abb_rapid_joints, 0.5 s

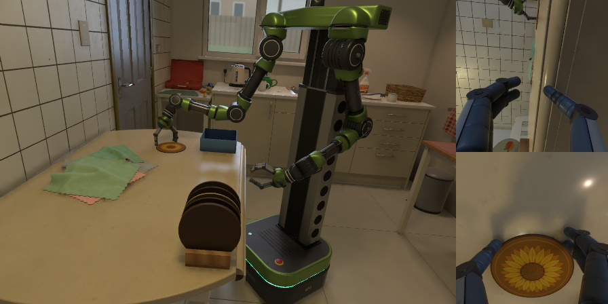R joints 36 17 85 27 -73 135, 547 -500 791, -1 -1 -100, -99 -15 1, 100, tips 0 -59 145, 12 58 146, -12 58 146. L joints 1 -40 110 51 -40 -73, 346 77 794, 76 -65 0, 1 1 -100, 36, tips 0 27 146, 12 -26 147, -12 -26 147. Torso joints 587. Base. Camera 1073 967 1342, -51 -78 -36, -85 52 6
T_ROB_R: MoveAbsJ [35.8,17.4,84.6,27.4,-73.2,134.5], vmax, fine, tool0;
T_ROB_R: g_MoveTo 100.4;
T_ROB_R: Set_thumb [0.0,-59.3,145.3];
T_ROB_R: Set_index [11.5,58.2,146.4];
T_ROB_R: Set_middle [-11.5,58.2,146.5];
T_ROB_L: MoveAbsJ [0.9,-40.1,110.2,50.8,-40.2,-73.2], vmax, fine, tool0;
T_ROB_L: g_MoveTo 36.3;
T_ROB_L: Set_thumb [0.0,27.1,145.8];
T_ROB_L: Set_index [11.5,-26.1,146.5];
T_ROB_L: Set_middle [-11.5,-26.4,146.7];
Set_torso [586.5];
Set_base [0.0,0.0,0.0];

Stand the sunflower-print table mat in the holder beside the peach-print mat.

T_ROB_R: MoveAbsJ [28.6,12.3,91.6,24.8,-72.8,140.1], vmax, fine, tool0;
T_ROB_R: g_MoveTo 100.0;
T_ROB_R: Set_thumb [0.0,-59.0,145.4];
T_ROB_R: Set_index [11.5,58.5,146.3];
T_ROB_R: Set_middle [-11.5,57.8,146.6];
T_ROB_L: MoveAbsJ [-0.6,-38.6,106.4,52.8,-37.7,-74.2], vmax, fine, tool0;
T_ROB_L: g_MoveTo 36.2;
T_ROB_L: Set_thumb [0.0,27.2,145.8];
T_ROB_L: Set_index [11.5,-26.2,146.8];
T_ROB_L: Set_middle [-11.5,-26.2,146.7];
Set_base [-0.1,0.0,0.0];
